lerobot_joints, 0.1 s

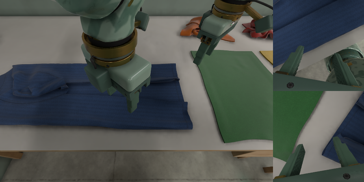R joints 123 44 -90 101 -120 121 -26, 552 -211 913, 1 -1 -100, -67 74 -1, 57. L joints 141 20 -97 121 147 -94 82, 385 34 929, -1 0 -100, -68 -73 0, 57. Torso joints 146. Base. Head 0 54. Camera 234 0 1165, 58 0 -81, 0 -100 0
{"right_j1.pos": 122.5, "right_j2.pos": 43.7, "right_j3.pos": -89.9, "right_j4.pos": 101.0, "right_j5.pos": -120.3, "right_j6.pos": 120.6, "right_j7.pos": -25.6, "right_grip.pos": 52, "left_j1.pos": 141.2, "left_j2.pos": 19.6, "left_j3.pos": -96.9, "left_j4.pos": 121.3, "left_j5.pos": 147.3, "left_j6.pos": -94.3, "left_j7.pos": 82.3, "left_grip.pos": 52, "t1.pos": 145.6, "forward.pos": 0.0, "left.pos": 0.0, "turn_left.pos": 0.0, "pan.pos": -0.1, "tilt.pos": 54.3}

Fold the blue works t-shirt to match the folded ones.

{"right_j1.pos": 121.1, "right_j2.pos": 40.7, "right_j3.pos": -89.2, "right_j4.pos": 96.4, "right_j5.pos": -120.9, "right_j6.pos": 120.9, "right_j7.pos": -18.7, "right_grip.pos": 52, "left_j1.pos": 142.5, "left_j2.pos": 12.6, "left_j3.pos": -98.6, "left_j4.pos": 116.6, "left_j5.pos": 146.1, "left_j6.pos": -89.9, "left_j7.pos": 90.3, "left_grip.pos": 52, "t1.pos": 145.6, "forward.pos": -0.1, "left.pos": -0.1, "turn_left.pos": 0.0, "pan.pos": -0.1, "tilt.pos": 54.4}
